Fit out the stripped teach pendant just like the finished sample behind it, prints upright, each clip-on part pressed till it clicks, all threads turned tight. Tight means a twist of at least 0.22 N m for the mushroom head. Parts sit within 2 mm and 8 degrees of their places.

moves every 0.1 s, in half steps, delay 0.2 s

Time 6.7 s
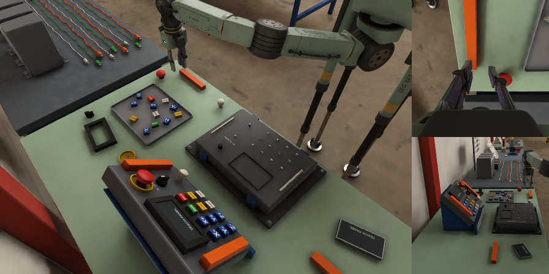C550 R467663482500600500424500435034e543608432

R538496477
R536504477
R526506482
R513508493
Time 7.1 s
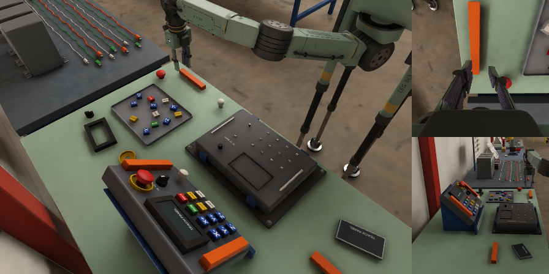C550 R473661479499600500424500435034e545605424

R504508498
R501506498
R500504500500502500500
R500502500
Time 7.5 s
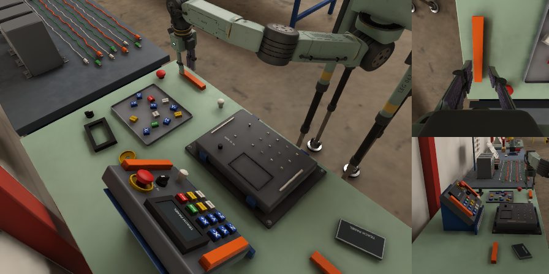C550 R477663477499600500424500435034e547604419

hold
hold
R506492495
R516486489
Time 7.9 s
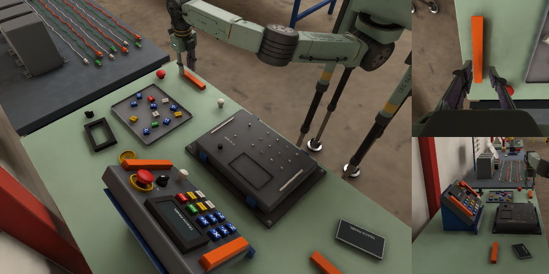C550 R477663477499600500423500436034e547605419

R521492483
R522502482500502500500
R514508488
R506508495
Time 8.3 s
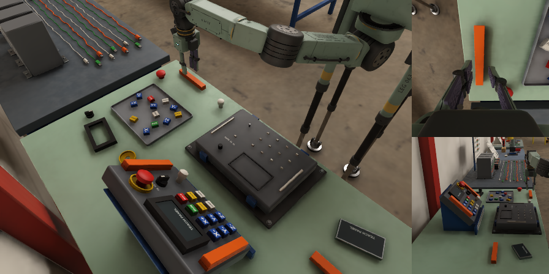C550 R480662475499600500423500436034e549603416

R501506498
hold
hold
R500510500
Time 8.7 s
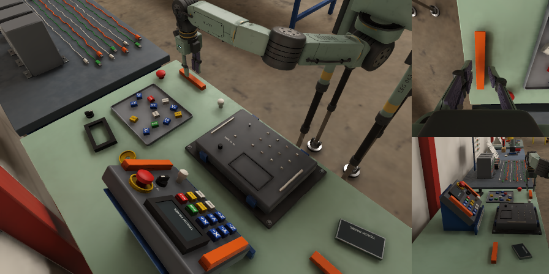C550 R482663473499600500423500437034e550603413

R500520500498498499500
R500528500
R500526500
R500522500
R500518500
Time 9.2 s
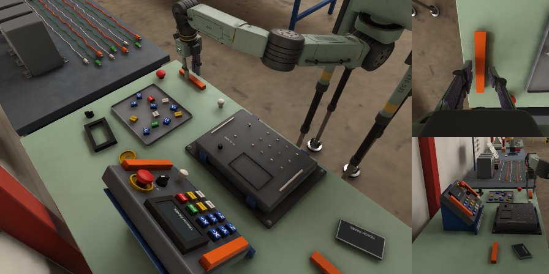C550 R482667473500600500423500436034e549605413

R500512500
R500506500
hold
hold
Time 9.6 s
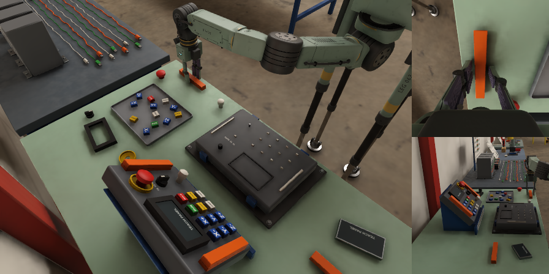C550 R482671473500600500423500436034e549607413

hold
R502500501500500500466
hold
hold
hold
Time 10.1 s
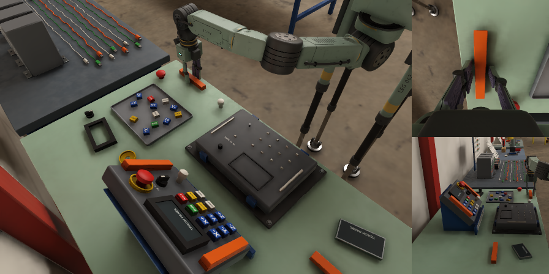C550 R482671473500600500423500436033e549607413

hold
hold
hold
R503480492500496500500
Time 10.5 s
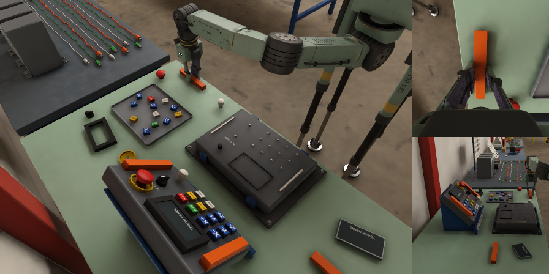C550 R482671473500600500423500436021e549607413

R509458479500488500500
R519434446500468500500
R531426418501450498500
R538438396501436498500e560466423
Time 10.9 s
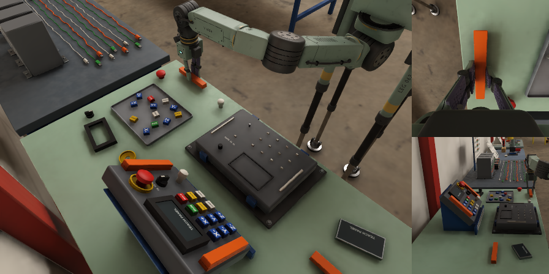C550 R483667471500600500426499433021e550604411

R544460379498426499500e566484415
R547482372498422499500e572492414
R547494372500422497500e574506418
R546498373500422497500e573514425
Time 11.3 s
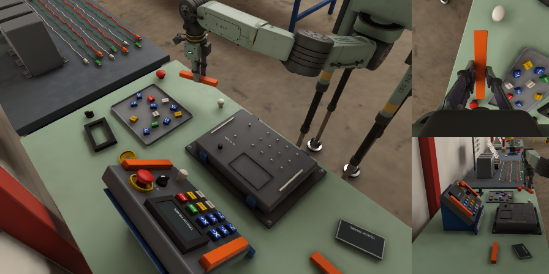C550 R490654450499600500463500407021e563597395

R546502373500422497500e576506435
R544504379498426499500
R542506388500430500500
R534508407500444500500
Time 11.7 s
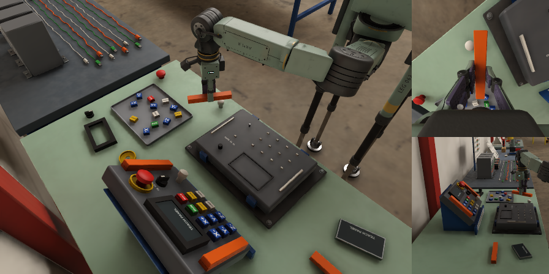C550 R501653422500600500521500402021e580598379

R524508430500458497500
R514506460500474497500
R508504481500488500500
R502500494499496502500
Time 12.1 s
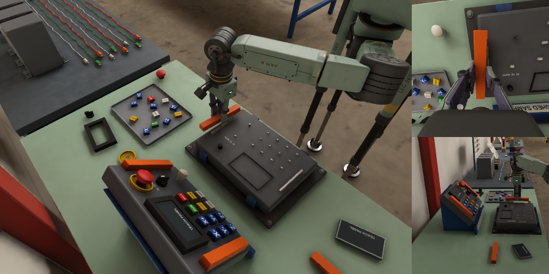C550 R508655401501600501560500420021e593597371

hold
R500500500
hold
R500500500
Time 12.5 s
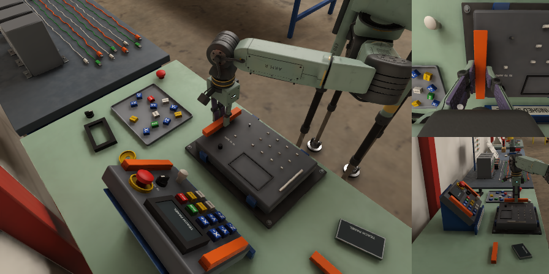C550 R509655399500600500565500424021e595597371

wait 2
R502504501
R503508500
R503510500
R501510498
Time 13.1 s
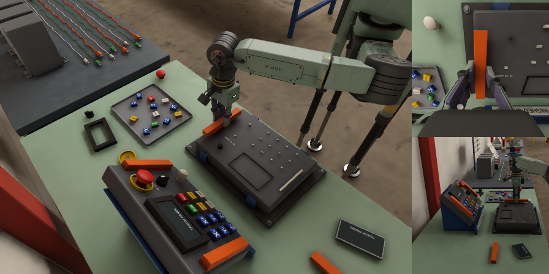C550 R509656399500600500565500424021e595597370

R500512500
R500514500
R500516500
R500518500
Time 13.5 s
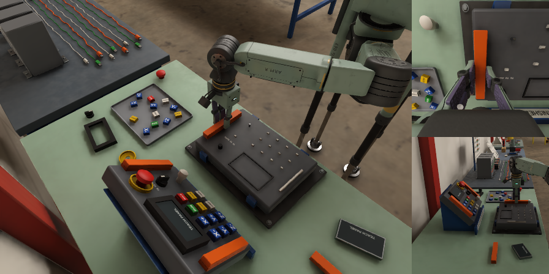C550 R509658399500600500565500424021e595598370

hold
R500518500
hold
hold
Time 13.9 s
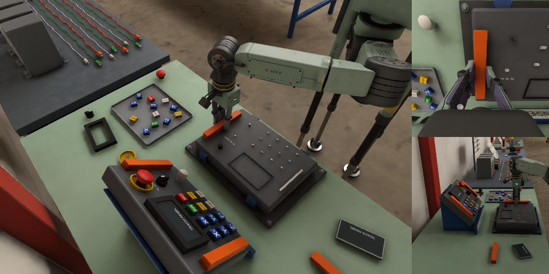C550 R510659399500600500565500424021e595598370

R500506500
R500498500
R500496500
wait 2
R500498500
R500502500500500500510
R500502500500500500509
hold
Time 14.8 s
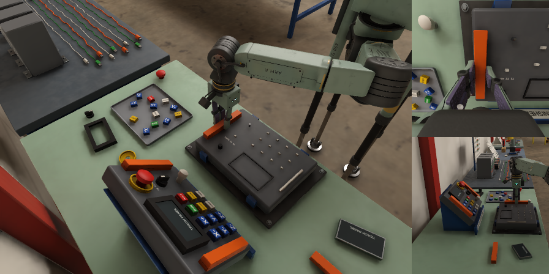C550 R510659399500600500565500424021e595598370

hold
hold
hold
R500482500
R499466502500500500505
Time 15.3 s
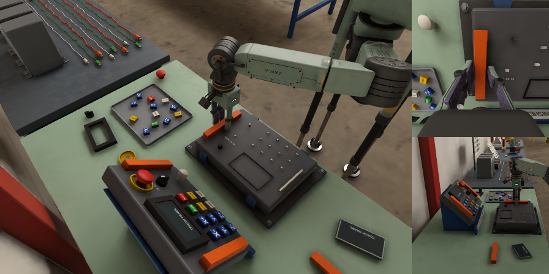C550 R510659399500600500565500424030e595598370

R499466507
R501476518
R501490544e480516502
R499498573e468524505
